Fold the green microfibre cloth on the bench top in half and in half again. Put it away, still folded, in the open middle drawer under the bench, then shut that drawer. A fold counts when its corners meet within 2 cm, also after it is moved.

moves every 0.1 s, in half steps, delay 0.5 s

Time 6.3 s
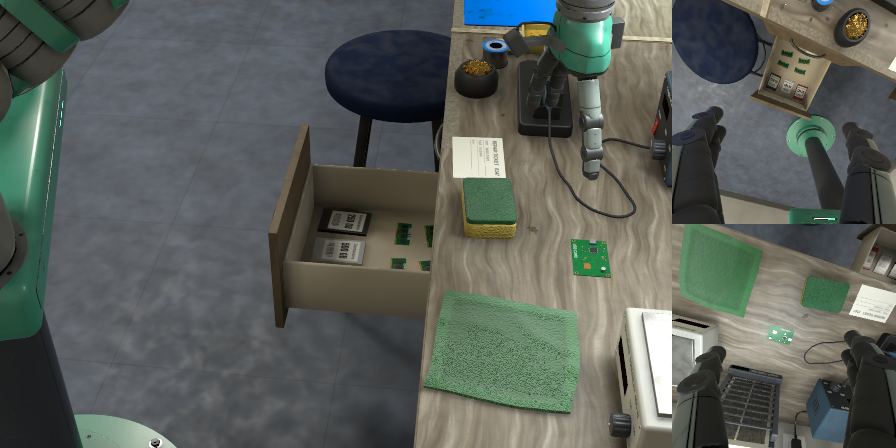C538 R561650479500600500482500598126t500425646i512574647m488574647e500567471 L509644613500600500518500402126t500575645i512426647m488426647e456546591

hold
R496502498500506498500t500506500i500494500m500494500
R492506492502514498500t500512500i500489500m500489500
R484510484506528496500t500511500i500489500m500489500
R476516476508542492500t500509499i500490499m500490499
R469524469510556488500t500507500i500489500m500489500
R463526463510566486500t500506500i500489500m500489500
R459528461512572486500t500506500i500488500m500488500
R459528461514576486500t500506500i500489500m500489500
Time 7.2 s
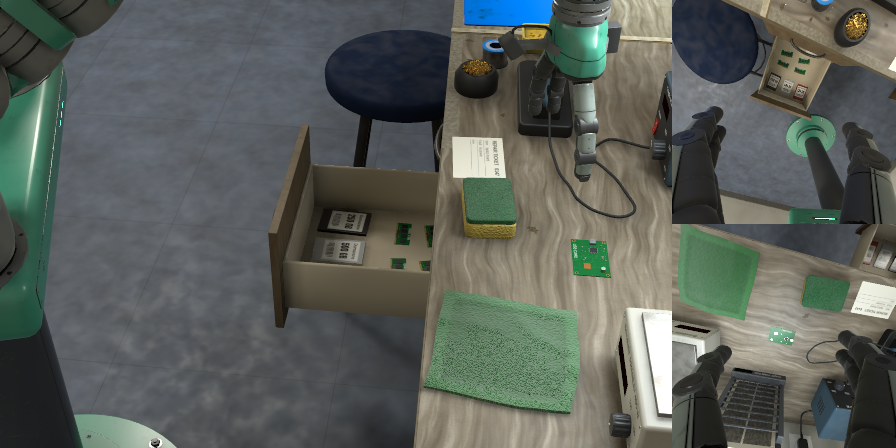C538 R560651477501600501489499599114t500434646i512565647m488565647e499566470 L509644613500600500518500402126t500575645i512426647m488426647e456546591

R457530461514576486500t500507500i500489500m500489500
R457530461514574486500t500508500i500489500m500489500
R457532459514574488500t500509500i500495500m500495500
R457530461512576488500t500509500i500496500m500496500
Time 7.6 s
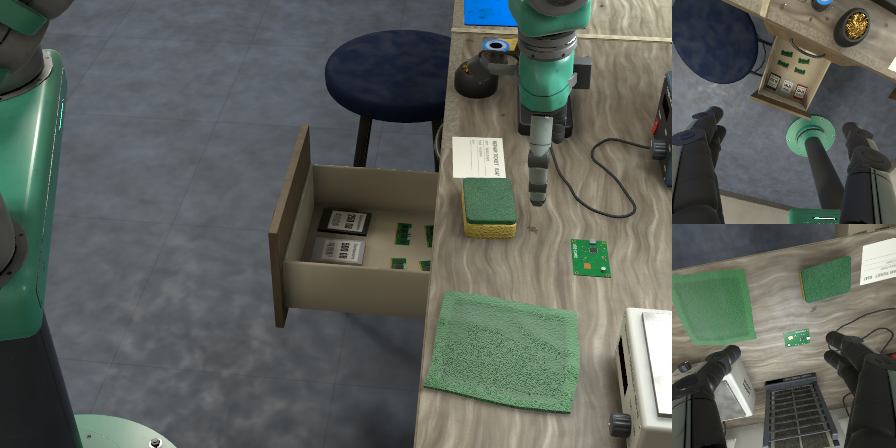C538 R554656471512599505532491594092t500443646i512552647m488552647e491560459 L509644613500600500518500402126t500575645i512426647m488426647e456546591

R459530463512576486500t500509500
R461532463512576486500t500499500i500497500m500497500
R461532461512570488500t500507499i500491499m500491499
R461534463510562488500t500503500i500499500m500499500
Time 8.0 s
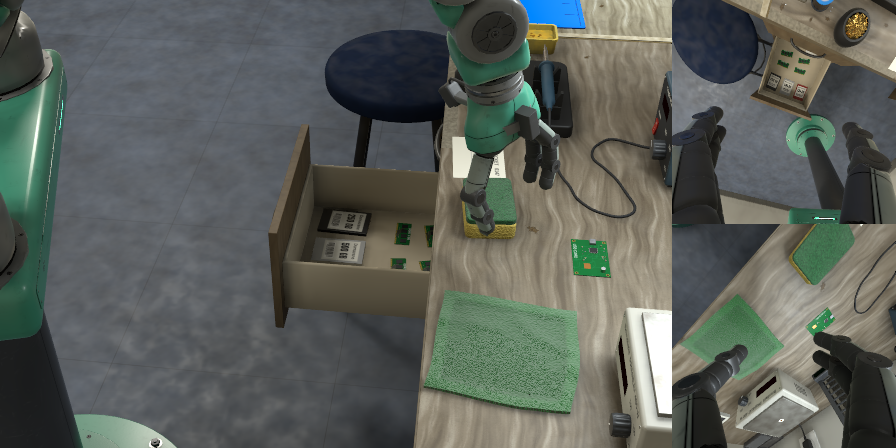C538 R545663462525597505575477562070t500452646i512539647m488539647e480555451 L509644613500600500518500402126t500575645i512426647m488426647e456546591

R463540465508550490500t500508499i500496499m500496499
R465548469506536494500t500501500i500504500m500504500
R472548474504520496500i500503500m500503500
R476546480502508500500
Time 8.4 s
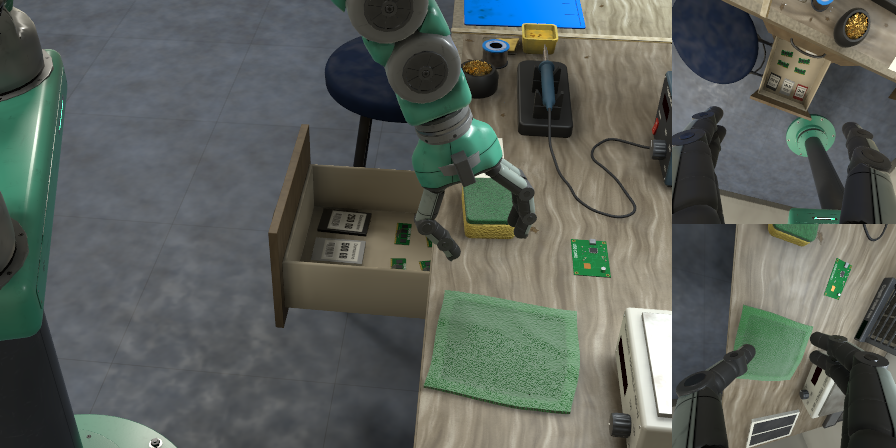C538 R536669454536593497593465510061t500458646i512536647m488536647e472555455 L509644613500600500518500402126t500575645i512426647m488426647e456546591

R484536484500502500500
R488524490
R494512496
R500504498
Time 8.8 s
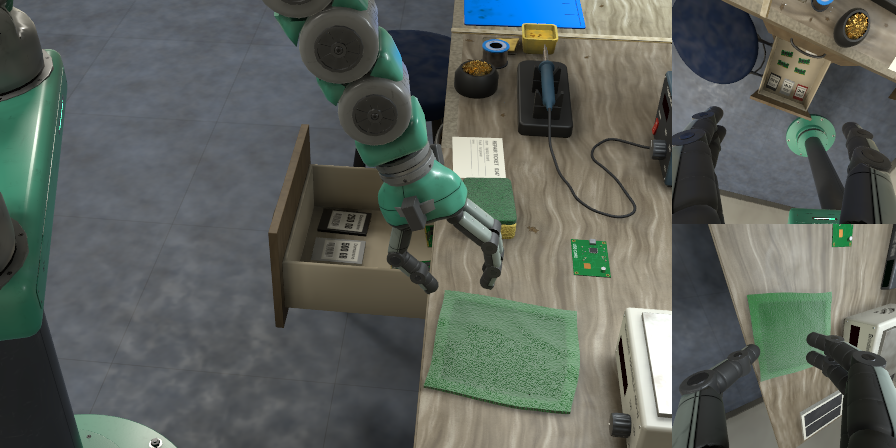C538 R528678446539591490589459477052t500464645i512534646m488534646e469559460 L509644613500600500518500402126t500575645i512426647m488426647e456546591

hold
hold
hold
R500504500
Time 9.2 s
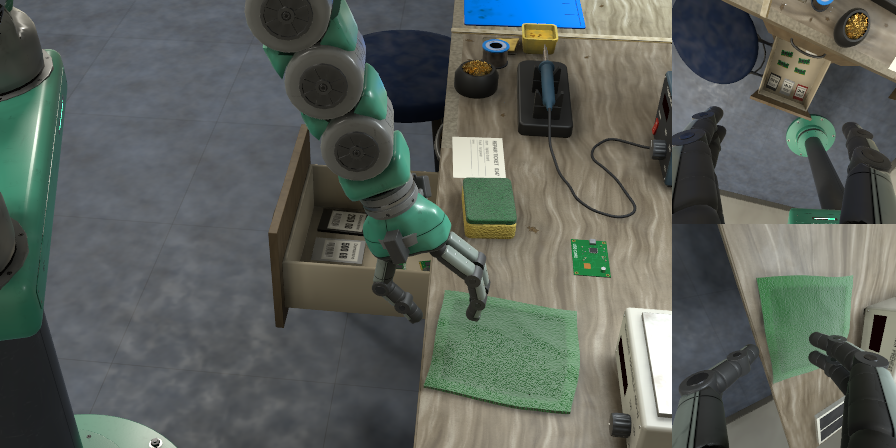C538 R525685443539591489588459475055t500463645i512535646m488535646e472564458 L509644613500600500518500402126t500575645i512426647m488426647e456546591

R500508500
R500510500
R500510500500498500500
R500510498
R498512498
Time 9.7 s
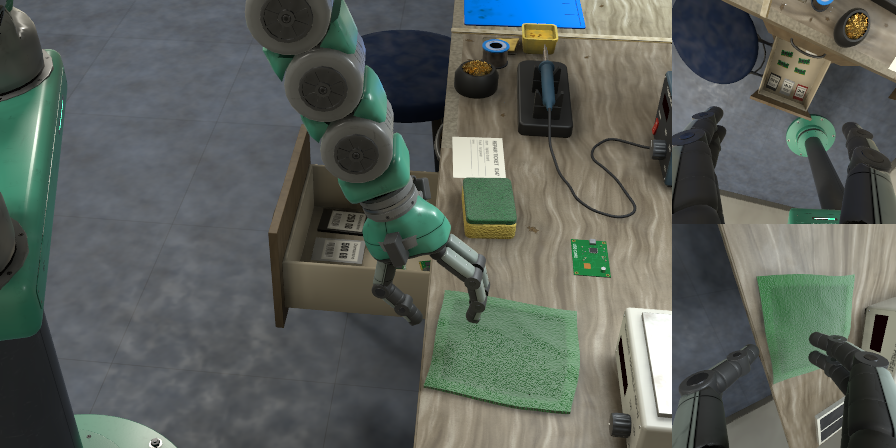C538 R525686443539591489588459475055t500463645i512535646m488535646e472565457 L509644613500600500518500402126t500575645i512426647m488426647e456546591

R498512498500498500500
R498512500
R500512500
R500510498500498500500
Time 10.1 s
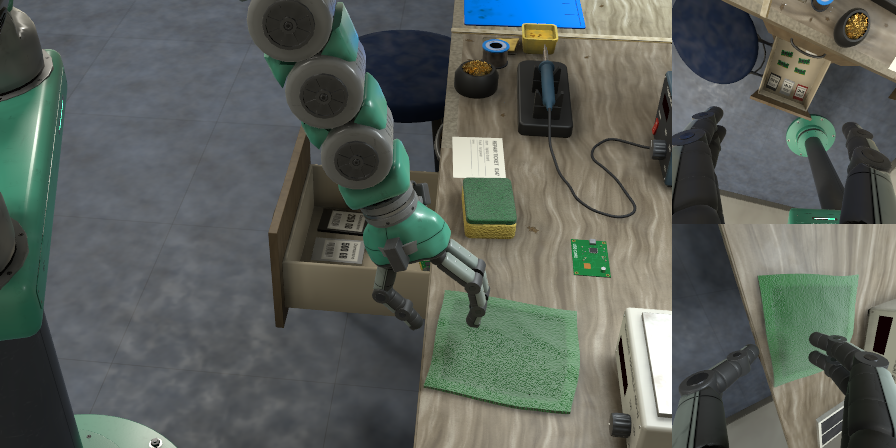C538 R525688443539591490588459476055t500463645i512535646m488535646e473566457 L509644613500600500518500402126t500575645i512426647m488426647e456546591

R500510498
R500510498
R500510500500498500500
R500510498
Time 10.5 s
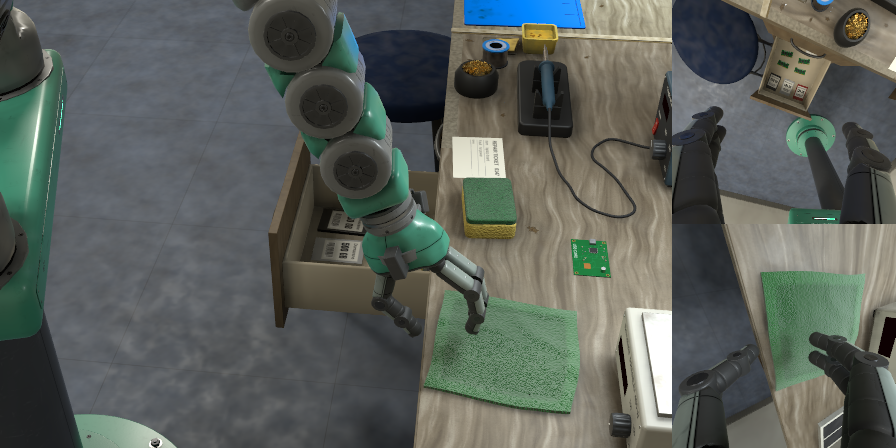C538 R525690443540591490588459477055t500463645i512535646m488535646e474568456 L509644613500600500518500402126t500575645i512426647m488426647e456546591

R500510498
R500510498
R500510500
R500510500
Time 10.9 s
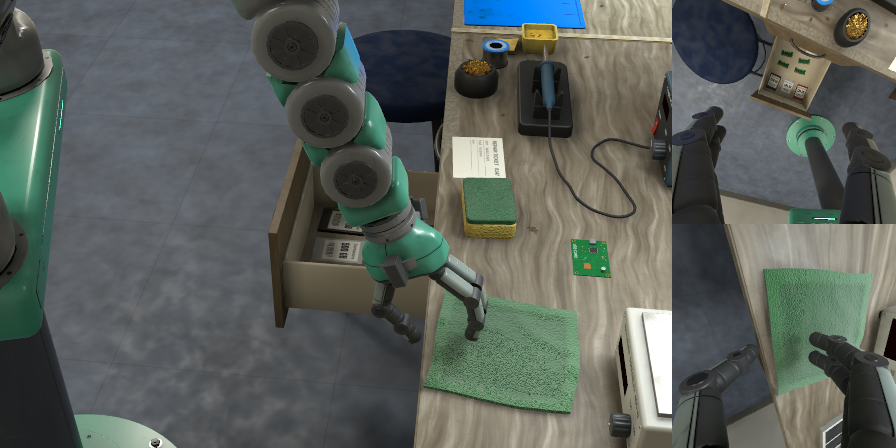C538 R525692442539591490589459478055t500463645i512535646m488535646e475570455 L509644613500600500518500402126t500575645i512426647m488426647e456546591

R500508500
R500508498
R498508500
R498506500
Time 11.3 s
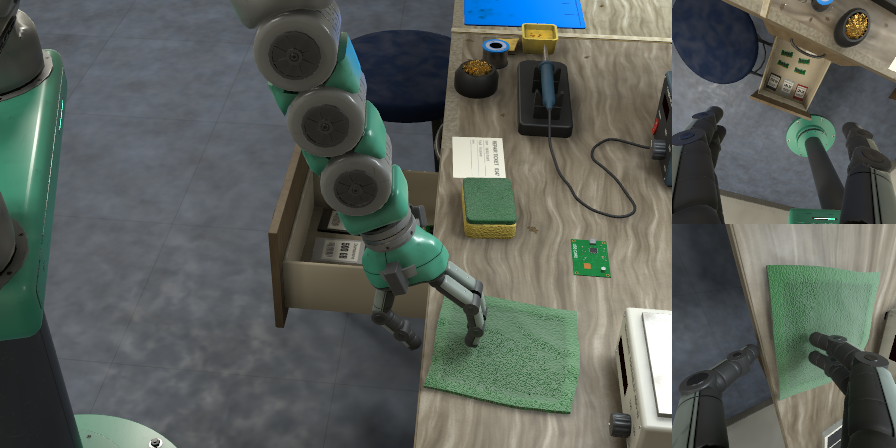C538 R525695442540591491589459479055t500463645i512535646m488535646e476571454 L509644613500600500518500402126t500575645i512426647m488426647e456546591

R500506500
R500508500
R500508500
R500500500
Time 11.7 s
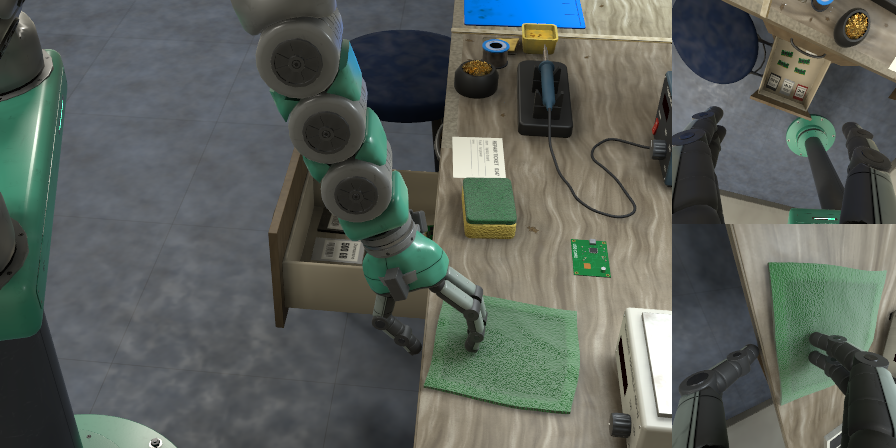C538 R525697442540591491589459479055t500463645i512535646m488535646e478573454 L509644613500600500518500402126t500575645i512426647m488426647e456546591

hold
hold
hold
Ri500500501m500500501
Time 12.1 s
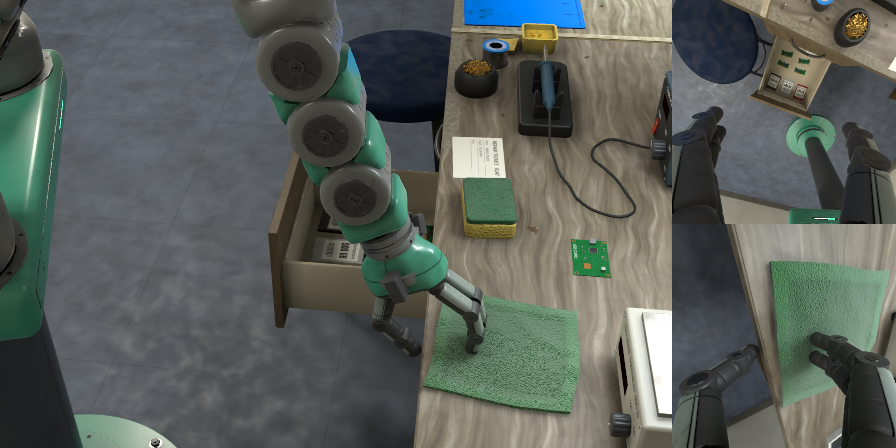C538 R525697442540591491589459479056t500463645i512536646m488536646e478574454 L509644613500600500518500402126t500575645i512426647m488426647e456546591

hold
R498500500t500501500i500499500m500499500
R496498500t500508499i500494499m500494499
R494498500500500502500t500502500i500497500m500497500
R494498500t500503500i500495500m500495500
R494498502t500504500i500495500m500495500
R494498502i500495500m500495500
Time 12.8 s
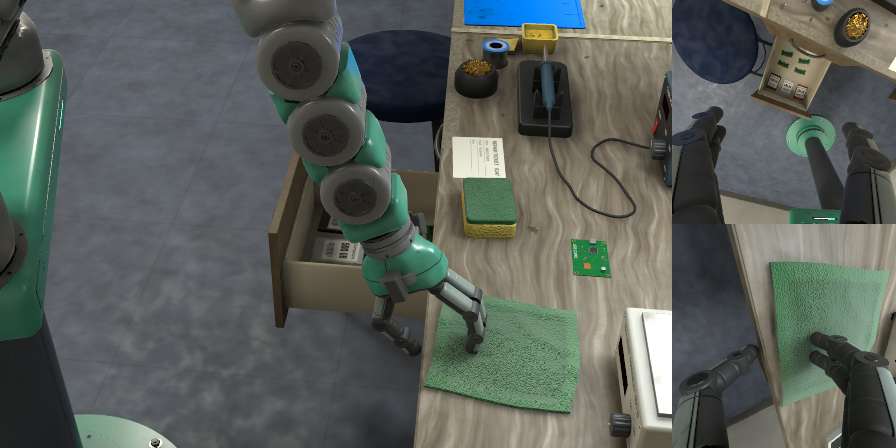C538 R525697442540591491589459479056t500463645i512536647m488536647e478574454 L509644613500600500518500402126t500575645i512426647m488426647e456546591

R494498502t500505500i500495500m500495500
R494498502t500504500i500495500m500495500
R494498502t500504500i500495500m500495500
R494498502t500504500i500495500m500495500
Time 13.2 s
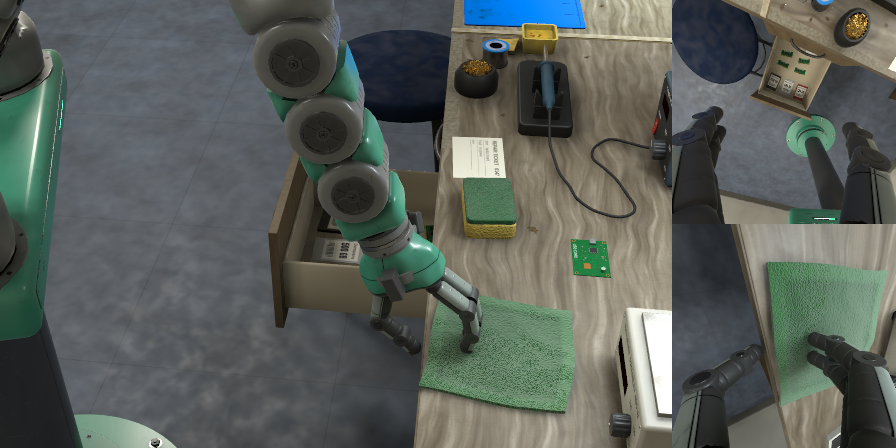C538 R524697442539591491589460479049t500467645i512533647m488533647e477573454 L509644613500600500518500402126t500575645i512426647m488426647e456546591

R494498502t500504500i500495500m500495500
R494498500t500504500i500495500m500495500
R494498500t500504501i500494500m500494500
R494498502t500504501i500494500m500494500
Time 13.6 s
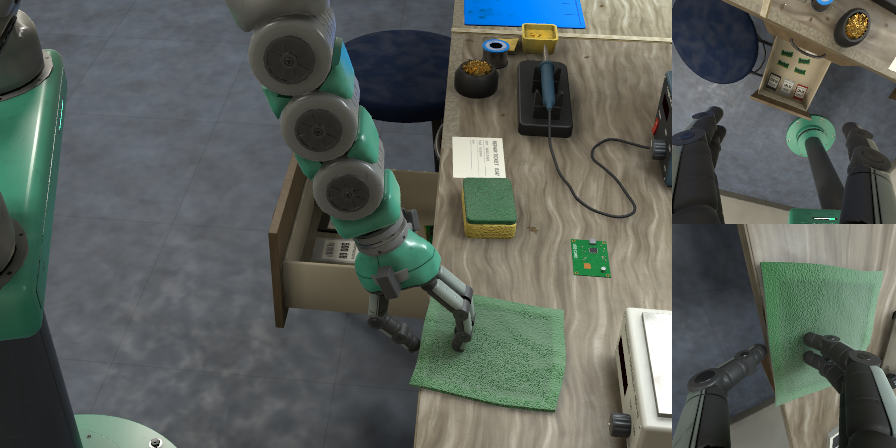C538 R523696442539591491589460479039t500473645i512528647m488528647e476572455 L509644613500600500518500402126t500575645i512426647m488426647e456546591

R496498502t500505500i500494500m500494500
R496498502t500505500i500494500m500494500
R494496502t500506500i500494500m500494500
R494496502i500493499m500493499
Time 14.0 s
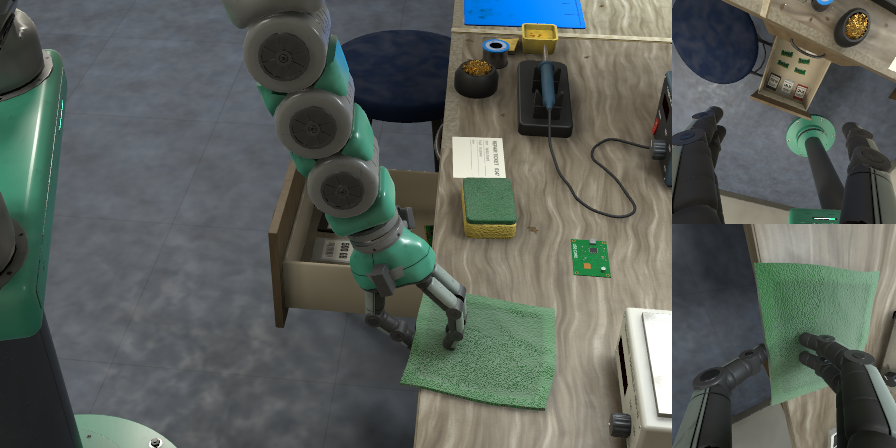C538 R521696443539591491589460479029t500478645i512524647m488524647e475572455 L509644613500600500518500402126t500575645i512426647m488426647e456546591

R498496500t500503499i500496499m500496499
R502494500t500513494i500489496m500489496
Rt500523488i500482492m500482492
R502498498t500526484i500479489m500479489
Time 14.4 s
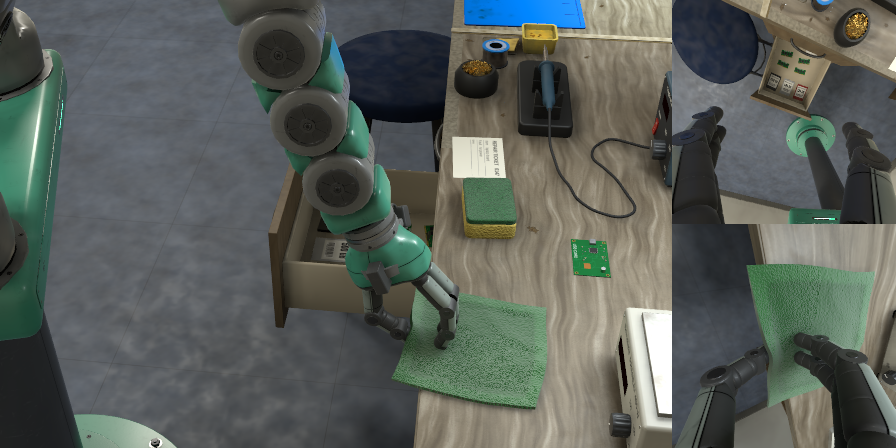C538 R520695443539591491589460479018t500483646i512518647m488518647e474571455 L509644613500600500518500402126t500575645i512426647m488426647e456546591

R502496498m500481490
R504488498500500502500t500522487i500482491
R516480498502500514500t500521487
R532474495506500528500
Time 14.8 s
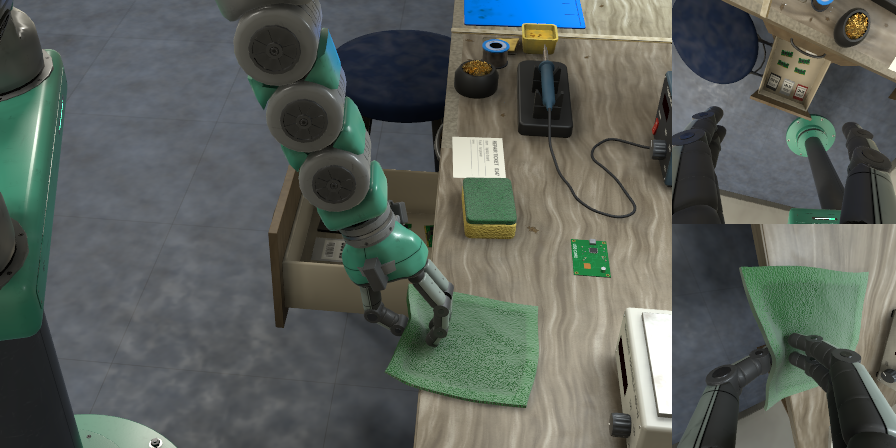C538 R519694443539592491589460479004t500490644i512511646m488511646e473570456 L509644613500600500518500402126t500575645i512426647m488426647e456546591

R534474491509500536500
R532478491509500532500
R522484494506500522500
hold
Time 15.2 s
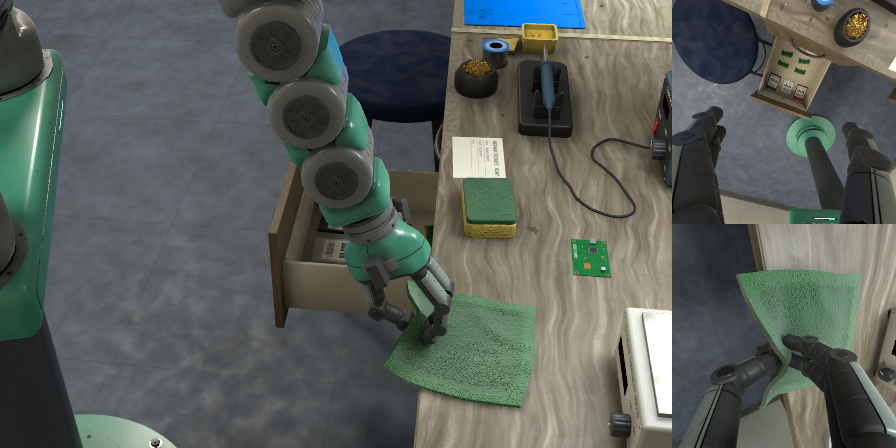C538 R520692443539592491589460479000t500495642i512507644m488508644e473569455 L509644613500600500518500402126t500575645i512426647m488426647e456546591

hold
hold
hold
R502500500
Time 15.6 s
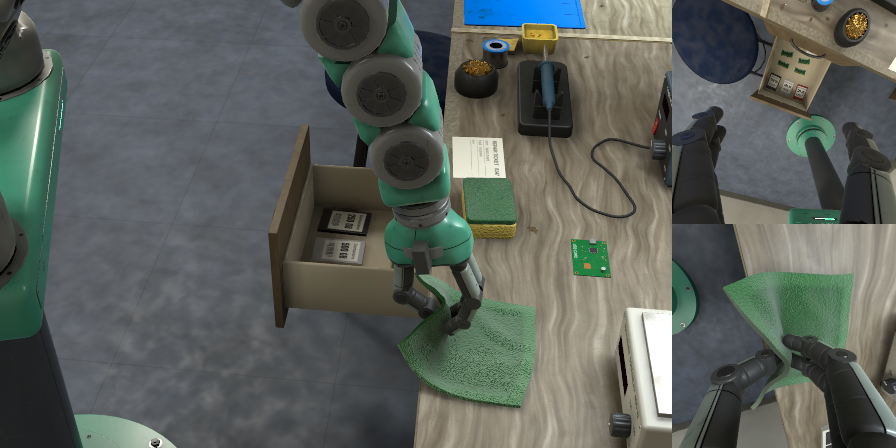C538 R526687442517598496596482477000t500495642i512506644m488508644e480565449 L509644613500600500518500402126t500575645i512426647m488426647e456546591

R504498498500498502500
R506494496502498506500
R512488492504498512500
R522486490506496518500
R526490488506494526500
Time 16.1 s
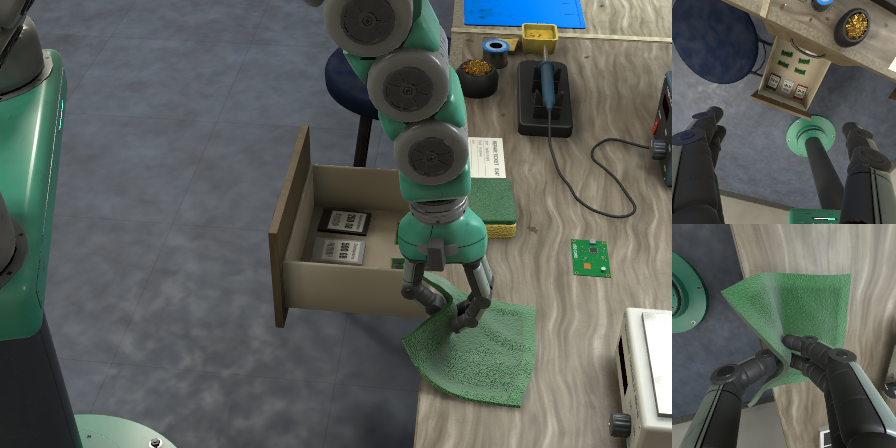C538 R527686441513599496596486477000t500495642i512506644m488507644e482565448 L509644613500600500518500402126t500575645i512426647m488426647e456546591

R532496487507494532500
R536508487509496536500
R536518489509498534500m500482491
R530528493507500530500
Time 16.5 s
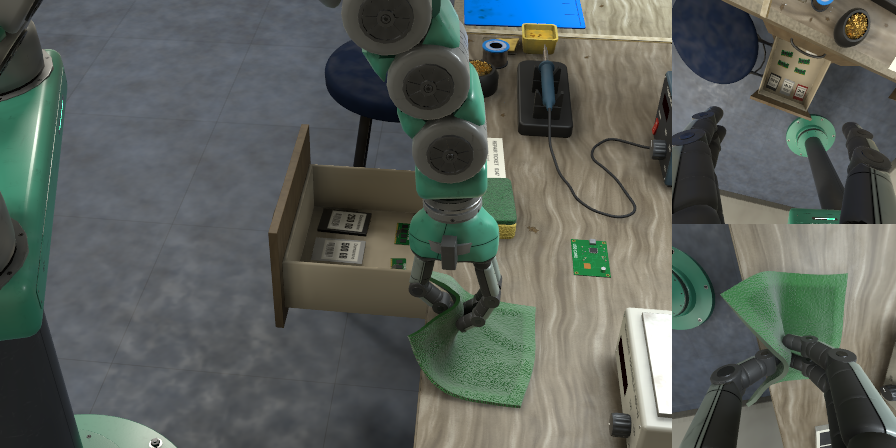C538 R529685440507600498597493478000t500495642i512506644m488507644e484565446 L509644613500600500518500402126t500575645i512426647m488426647e456546591

R524530494506500524500
R516524496504500516500
R512516498502500508500
R508510498500500504500t500519488i500485492m500484492
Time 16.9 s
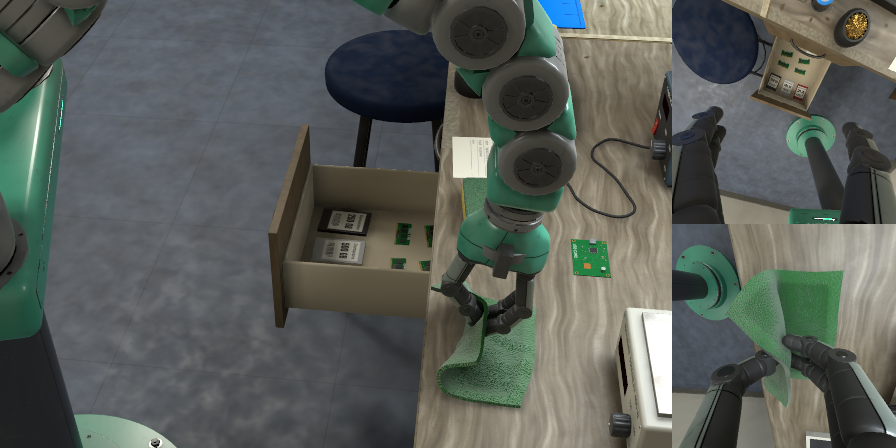C538 R536685438483598504597518482000t500495642i512506644m488507644e497573440 L509644613500600500518500402126t500575645i512426647m488426647e456546591

R502504500t500508495i500494497m500493497
Rt500494501i500505501m500504501
Rt500488503i500510502m500509502
R500500500t500487504i500511503m500510503
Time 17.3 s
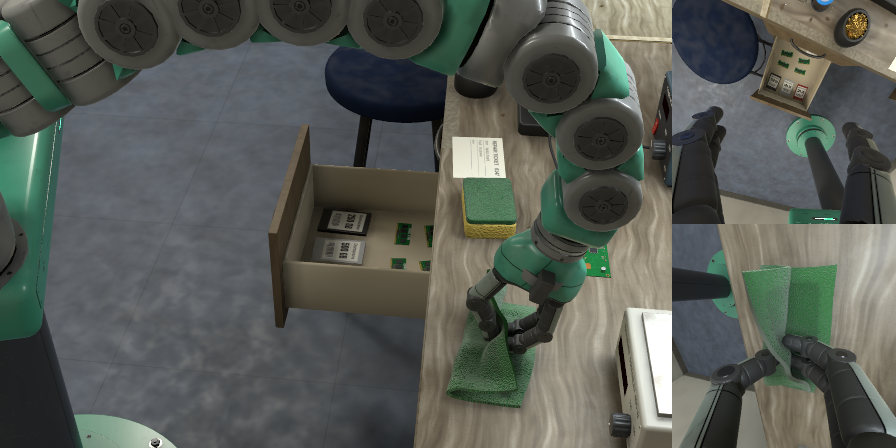C538 R540690436468594508593533483000t500495642i512506644m488507644e510587437 L509644613500600500518500402126t500575645i512426647m488426647e456546591

hold
Rt500497501i500503501m500503501
Ri500500499
R502500500t500496500i500504500m500504500
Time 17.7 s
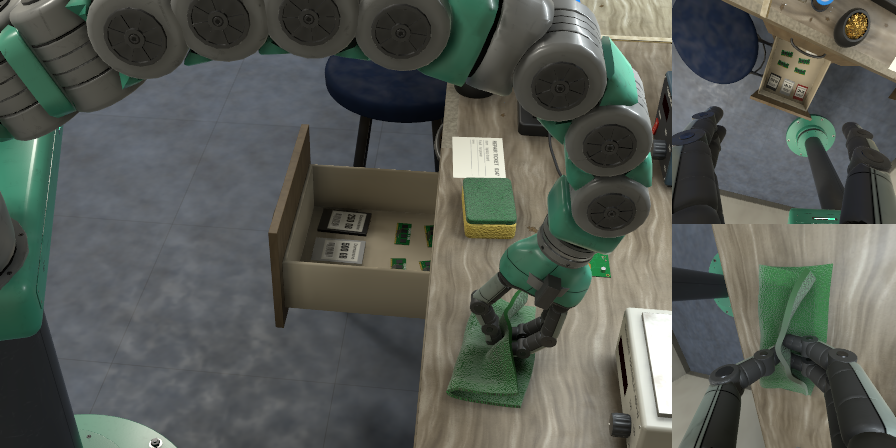C538 R540691436467594508592534483000t500493642i512508645m488508645e511590437 L509644613500600500518500402126t500575645i512426647m488426647e456546591

R504500500i500504500
R506500498500500498500
R508498498498500492500t500498500i500503500m500503500
R512498498496500486500
R518496496494500478500i500501500
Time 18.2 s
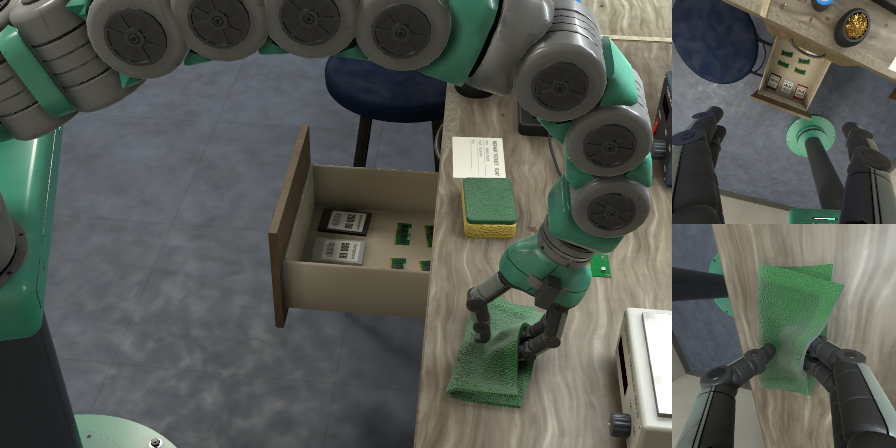C538 R541691436467594508592534483018t500482646i512517646m488517647e511590437 L509644613500600500518500402126t500575645i512426647m488426647e456546591

R526496492494500474500
R532498491492500472500
R532494493492500472500t500496500i500504500m500504500
R528484494494500476500t500490500i500510500m500509500
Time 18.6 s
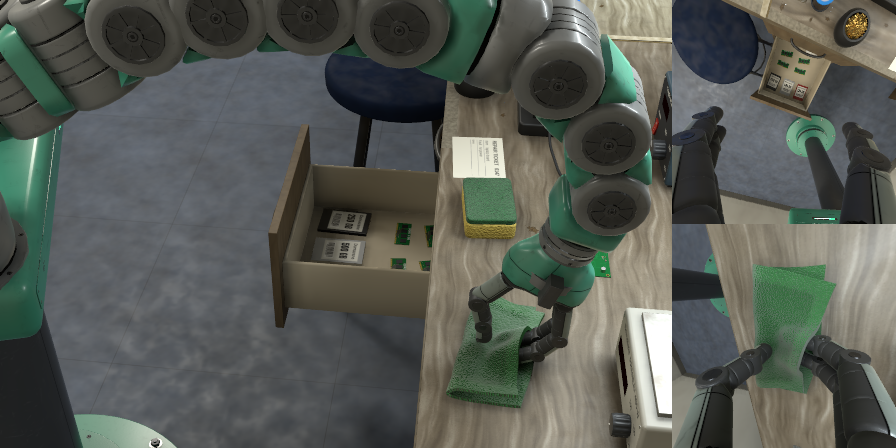C538 R542690436470595507594531483026t500478646i512521647m488521647e511590437 L509644613500600500518500402126t500575645i512426647m488426647e456546591

R518480496496504484500t500485500i500515500m500514500
R510476496498514490500t500483500i500517500m500517500
R498474500498530494500t500487500i500513500
R488476504500546498500m500508499
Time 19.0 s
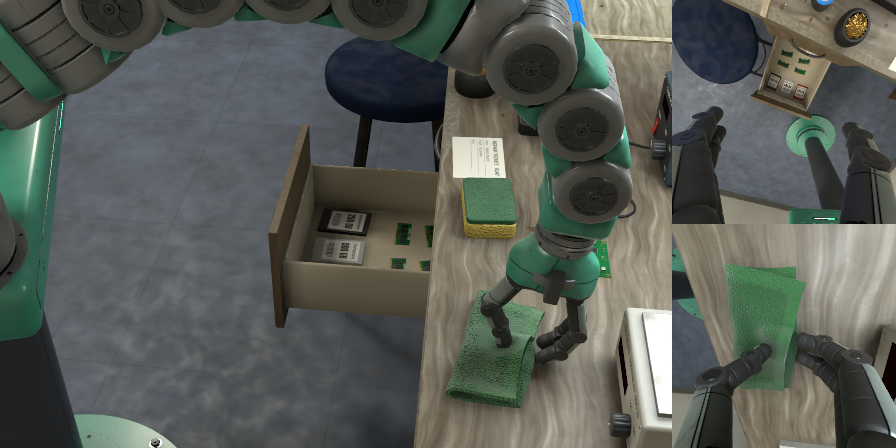C538 R548690435488599502598512482027t500477646i512522647m488522647e507584438 L509644613500600500518500402126t500575645i512426647m488426647e456546591

R480482506500562500500
R476494504500576500500
R476500506500584500500
R478498506500588500500
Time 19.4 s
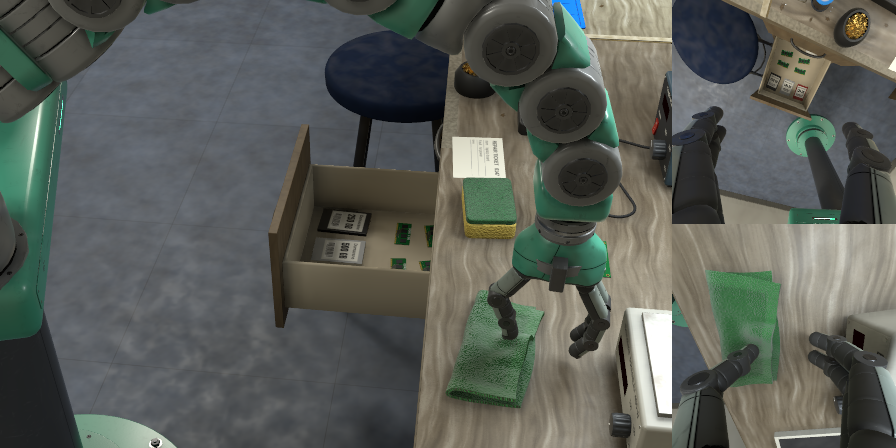C538 R552686434499600500597501475060t500461646i512538647m488538647e503578439 L509644613500600500518500402126t500575645i512426647m488426647e456546591

R476498506500588500500
R474498506500588502500
R476500506502582502500
R480500506500572500500
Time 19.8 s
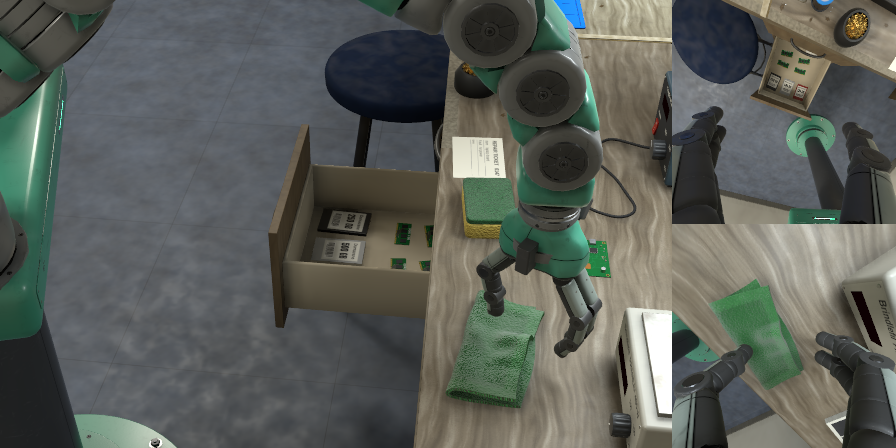C538 R548683435500600500573500432070t500456646i512543647m488543647e499574440 L509644613500600500518500402126t500575645i512426647m488426647e456546591

R486500504500556500500
R490500502500540500500
R494500502500524500500
hold
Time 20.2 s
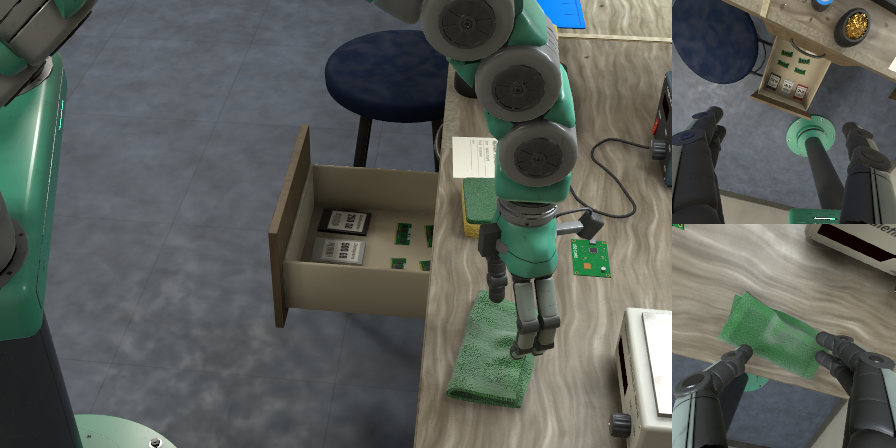C538 R542682436500600500517500401070t500456646i512543647m488543646e496571442 L509644613500600500518500402126t500575645i512426647m488426647e456546591

R500500500
hold
hold
R500502498502500500500t500504500i500495500m500495500
